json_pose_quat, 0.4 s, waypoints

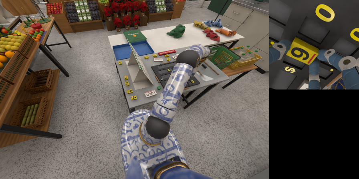R 382 -471 45, -2 10 -99, -100 0 2, 35, tips 0 -49 148, 11 7 149, -12 7 149. Base. Camera 7 129 669, 52 -17 -84, -30 -95 0
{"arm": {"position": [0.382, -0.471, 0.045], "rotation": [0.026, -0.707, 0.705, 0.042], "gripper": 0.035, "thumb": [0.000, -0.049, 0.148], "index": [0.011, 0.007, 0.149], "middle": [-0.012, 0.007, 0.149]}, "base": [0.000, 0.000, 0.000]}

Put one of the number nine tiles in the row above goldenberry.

{"arm": {"position": [0.382, -0.471, 0.036], "rotation": [0.022, -0.709, 0.704, 0.040], "gripper": 0.021, "thumb": [0.000, -0.043, 0.147], "index": [0.009, 0.004, 0.147], "middle": [-0.009, 0.002, 0.147]}}
